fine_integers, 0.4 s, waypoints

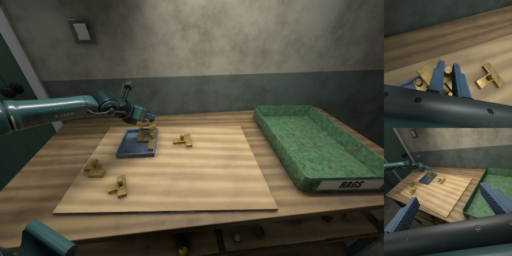R 447 -310 411, 43 85 -30, 89 -46 -4, 110. L 588 428 114, 78 -12 -62, -14 -99 1, 14. Base. Head 23 35. Camera 111 35 466, 76 33 -57, 39 -92 0
44749,-31027,41053,-18233,-10673,-13046,11000,58786,42756,11422,27607,-1945,13384,1441,0,0,0,4060,6022

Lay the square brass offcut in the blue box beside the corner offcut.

44725,-31055,41051,-18237,-10674,-13051,11000,54726,48759,10411,26422,-4994,12834,47,0,4,-4,4037,6022
